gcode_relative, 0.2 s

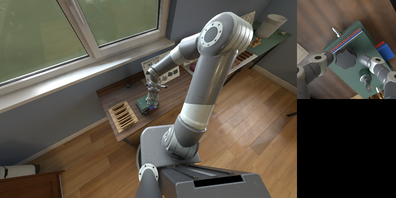R 479 58 867, 0 0 -100, -96 26 0, 47, tips 0 -36 176, 30 120 162, 0 34 178, -30 124 158. Base. Camera 7 150 1606, 51 -5 -86, -9 -100 0

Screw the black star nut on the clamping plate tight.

G91 G1 X0.1 Y0.0 Z-0.7 A0.0 B0.0 C19.8 S47.0
